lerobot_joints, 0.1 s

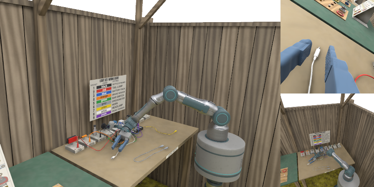R joints -27 63 75 89 56 37, 615 521 903, -4 90 -43, 98 12 17, 34. Torso joints 188. Base. Camera -178 1619 1619, 47 -85 -23, -87 -49 5
{"j1.pos": -26.5, "j2.pos": 63.0, "j3.pos": 74.7, "j4.pos": 89.0, "j5.pos": 55.5, "j6.pos": 36.8, "grip.pos": 38, "t1.pos": 188.3, "forward.pos": 0.0, "left.pos": 0.0, "turn_left.pos": 0.0}

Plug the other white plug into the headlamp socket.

{"j1.pos": -26.7, "j2.pos": 64.9, "j3.pos": 75.2, "j4.pos": 94.5, "j5.pos": 56.8, "j6.pos": 35.1, "grip.pos": 38, "t1.pos": 188.3, "forward.pos": 0.0, "left.pos": 0.0, "turn_left.pos": 0.0}
